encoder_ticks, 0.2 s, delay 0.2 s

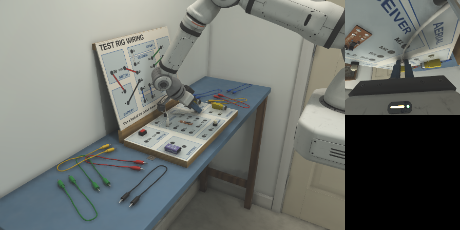R joints -7 65 85 -39 67 -26, 576 -67 862, -35 -63 -70, 87 -49 0, 10. Torso joints 613. Base. Camera 91 908 1346, 48 -77 -43, -85 -53 0
1968,2788,3009,1606,2813,1750,10,613,0,0,2048

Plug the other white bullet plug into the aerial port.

1969,2763,3024,1608,2820,1742,0,613,0,0,2048
